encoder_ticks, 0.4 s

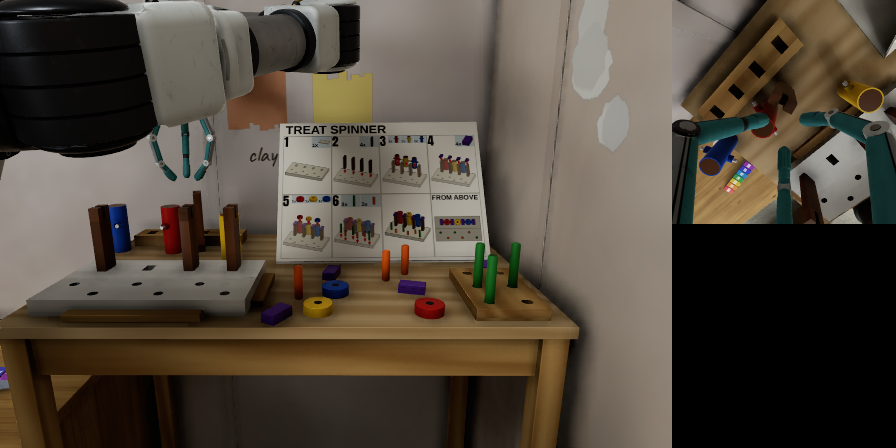R joints 109 29 -89 81 -79 97 34, 578 -53 169, 1 3 -100, -94 -33 -1, 39, tips 0 -26 200, 23 13 199, -22 13 199. Torso joints 282. Camera -298 -439 287, 97 9 -24, 9 -100 -1
3286,2376,1032,2975,1149,3155,2435,39,0,-26,200,23,13,199,-22,13,199,282

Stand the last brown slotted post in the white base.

3274,2362,1020,2924,1130,3158,2370,39,0,-26,200,22,13,199,-23,14,199,282
